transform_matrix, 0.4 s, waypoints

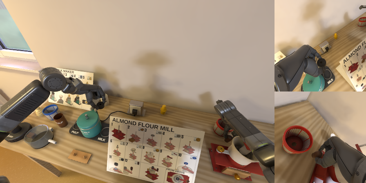R 536 -413 81, -15 -1 -99, -1 -100 1, 13, tips 15 27 124, 15 64 125, 6 45 63, -10 42 56, -22 41 51. L 416 292 297, -7 -28 -96, -97 24 0, 18, tips 15 -24 124, 15 -69 126, 7 -45 63, -10 -43 56, -22 -42 51. Base. Camera 79 22 693, 75 19 -63, 24 -97 0
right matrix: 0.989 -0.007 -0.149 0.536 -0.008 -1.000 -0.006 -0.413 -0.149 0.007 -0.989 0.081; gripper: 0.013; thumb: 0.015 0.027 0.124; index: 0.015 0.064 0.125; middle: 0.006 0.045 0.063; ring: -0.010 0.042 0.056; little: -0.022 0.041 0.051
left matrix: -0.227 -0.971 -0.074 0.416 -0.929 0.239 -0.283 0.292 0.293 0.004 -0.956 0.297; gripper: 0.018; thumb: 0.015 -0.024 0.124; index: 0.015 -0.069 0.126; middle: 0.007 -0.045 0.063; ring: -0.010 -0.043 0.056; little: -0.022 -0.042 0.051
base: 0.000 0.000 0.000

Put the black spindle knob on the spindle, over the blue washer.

right matrix: 0.987 0.003 -0.158 0.530 0.003 -1.000 0.002 -0.414 -0.158 -0.003 -0.987 0.173; gripper: 0.000; thumb: 0.017 0.042 0.120; index: 0.017 0.050 0.121; ring: -0.010 0.041 0.057; little: -0.021 0.041 0.052
left matrix: -0.187 -0.980 -0.073 0.474 -0.912 0.201 -0.357 0.215 0.365 0.000 -0.931 0.325; gripper: 0.003; thumb: 0.016 -0.035 0.122; index: 0.016 -0.057 0.122; middle: 0.007 -0.045 0.062; ring: -0.010 -0.042 0.056; little: -0.021 -0.041 0.052
base: 0.000 -0.001 0.000
